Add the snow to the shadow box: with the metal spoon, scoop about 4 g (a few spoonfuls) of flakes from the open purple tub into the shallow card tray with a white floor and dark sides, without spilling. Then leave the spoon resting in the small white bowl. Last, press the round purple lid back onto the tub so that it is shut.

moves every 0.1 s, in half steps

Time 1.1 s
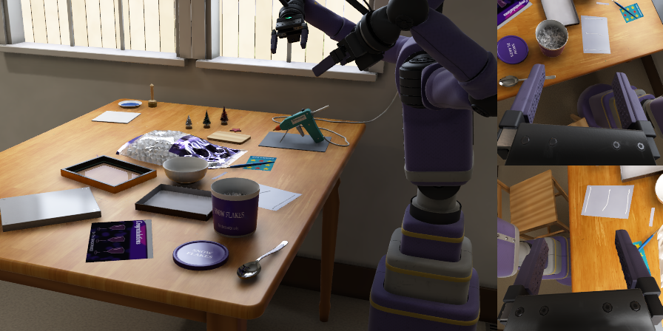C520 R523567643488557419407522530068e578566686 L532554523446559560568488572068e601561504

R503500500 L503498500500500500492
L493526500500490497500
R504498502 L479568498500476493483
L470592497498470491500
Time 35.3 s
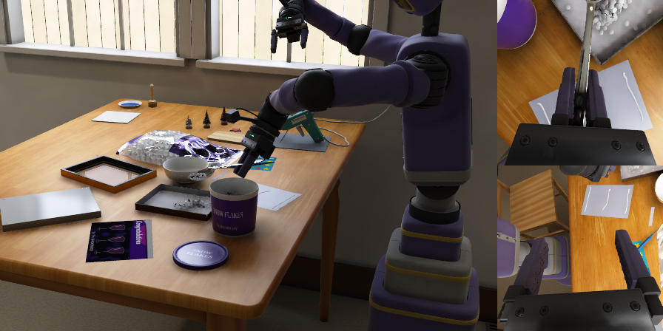C520 R523566644488557419407522530068e578566687 L492628580451582469456507590010e531570543

L503522508500490460500
L501516502496498461500
L506502491490512463500
L508488481485524464500
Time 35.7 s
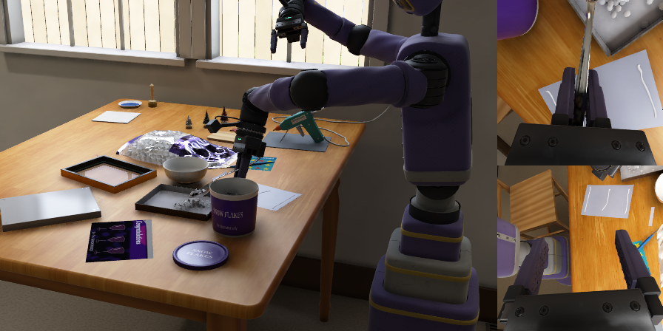C520 R522567644488557419407522530068e578566687 L492632580481592465464527589010e529571549

L508480477483530463500
L505478474481532462500e494486529
L502480476480532463500
L499478478479532466500
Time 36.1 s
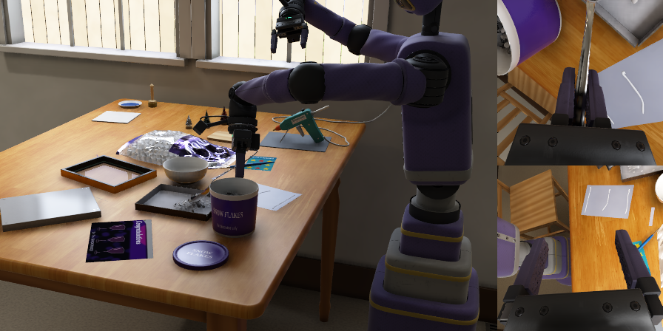C520 R523567644488557419407522530068e578566687 L492627574498589454497546589010e528568554

L499480478477536470500
L498482477475538476500
L498484477472540479500
L496484478471540481500
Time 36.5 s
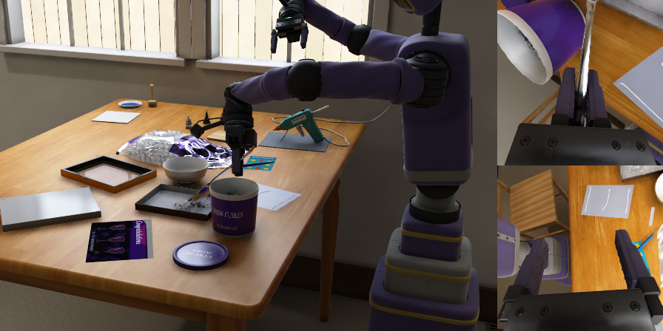C520 R523567644488557419407522530068e578566687 L491624570498578438532559574010e528568558

L496484481472540483500
L494484482472540483500
L491484484471540481500
L489482486471540481500
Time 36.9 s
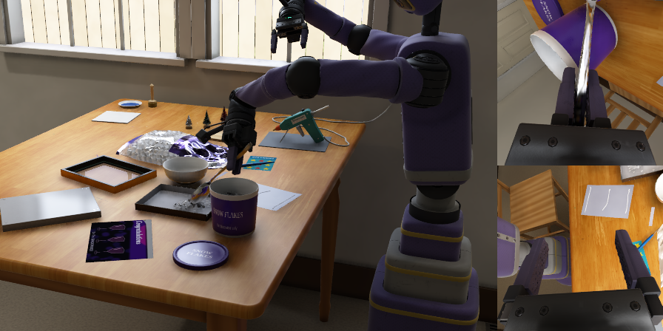C520 R523566644488557419407522530068e578566687 L489621566487564424560566545010e528567561

L489482488472540483500
L488484491475538483500
L492490493486524491500
L502490496499504498500
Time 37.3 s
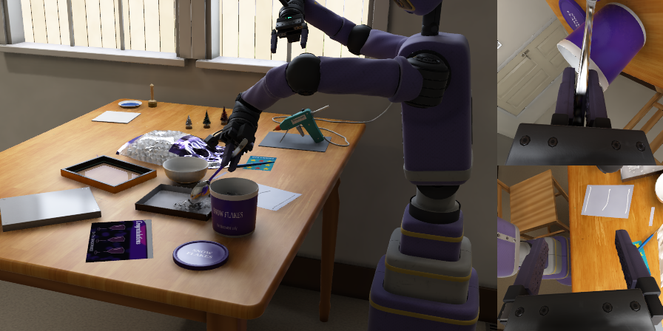C520 R523567644488557419407522530068e578566687 L486618564475555420574564521010e528565562

L518468491518486507500
L535442487534472515500
L541432485539466519500
L542434486542464519500
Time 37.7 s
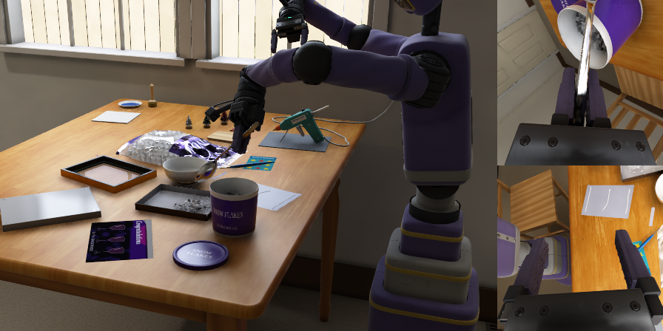C520 R523566644488557418407522530068e578566687 L493606562482571432559563550010e530557551

L542442483544464515500e526464438
L545454477543464511500e532470436
L550474470545464504500e538488427
L551492462547464500500
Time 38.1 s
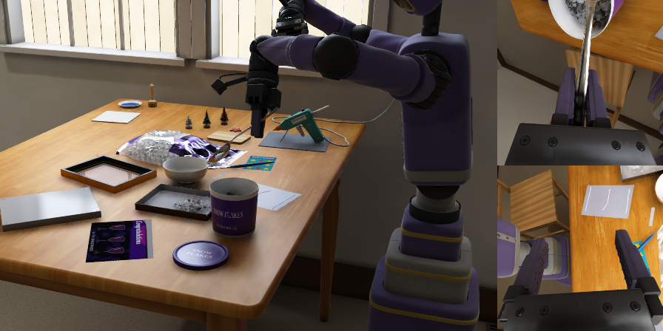C520 R523566644488557418407522530068e578566687 L501598558491587452541547578010e538551534

L554504455548464497500
L554510452548466494500
L554510452550466493500
L551510457545468494500
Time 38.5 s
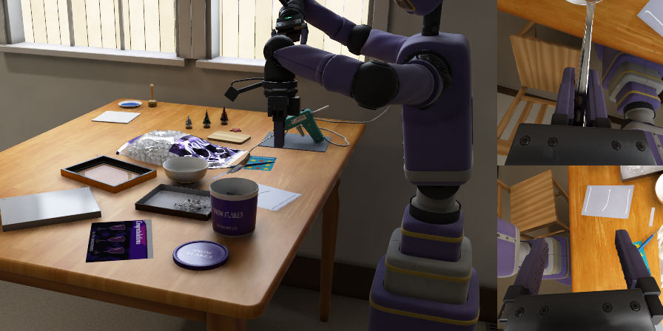C520 R523566643488557419407522530068e578566687 L514600546502600491516508598010e552560515

L533506473528480497500
hold
hold
hold
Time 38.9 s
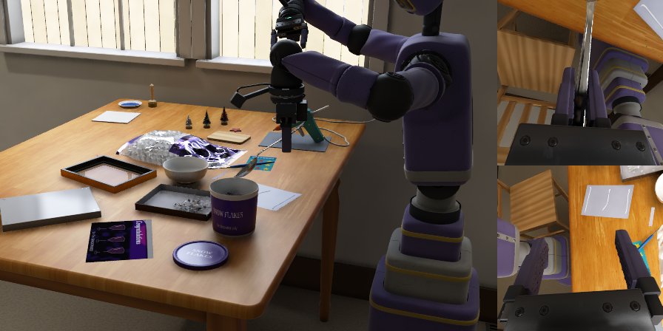C520 R522567644488557419407522530068e578566687 L516601544504600499510500599010e558565510

L504498499502500499500
hold
hold
hold
hold
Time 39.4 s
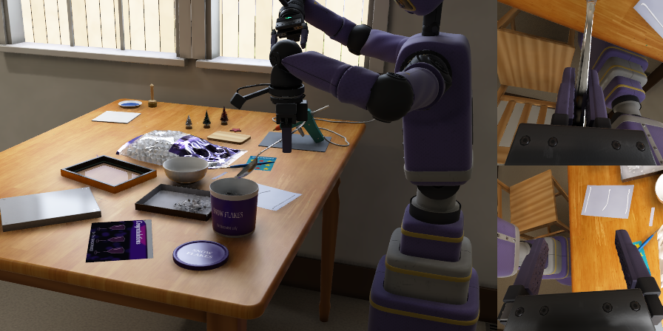C520 R522566643488557419407522530068e578566687 L516601544505600500510500599010e558565510

L500522503498500494500
L494544502499500488500
L490548503499500486500
L490544503498500487500
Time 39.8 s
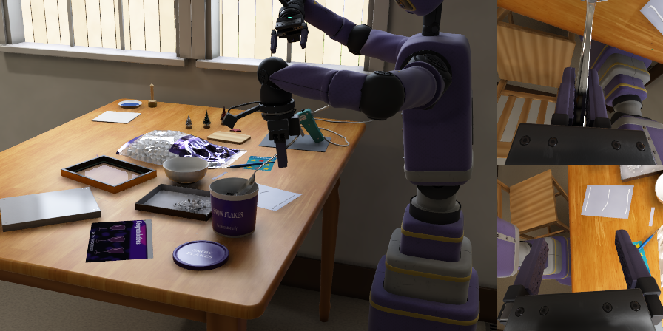C520 R522567643488557419407522530068e578566687 L514610544514599499510500599010e555564512

L488534504497500490500
L487524502500500493500
L488520501
L491520502
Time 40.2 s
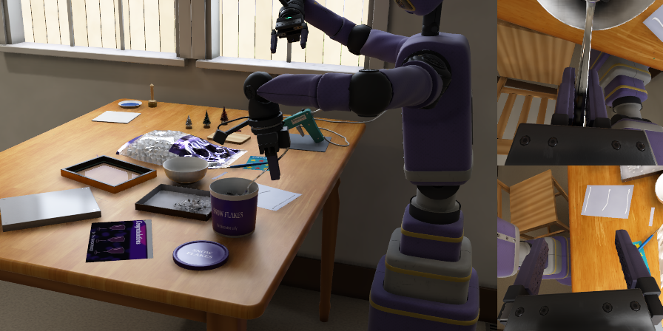C520 R522566643488557419407522530068e578566687 L511616545519598498510500599010e550564516

L491520502500500503500
L490518503
L492518503500500503500
L492518503501500504500
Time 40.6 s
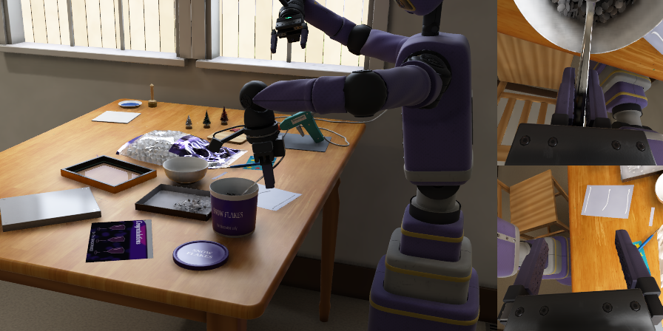C520 R522566643488557419407522530068e578566687 L508621545518598498510500599011e548565517

L494520502502500509500
L496518501501500514500
L503512500502500519500
L507506500503500520500
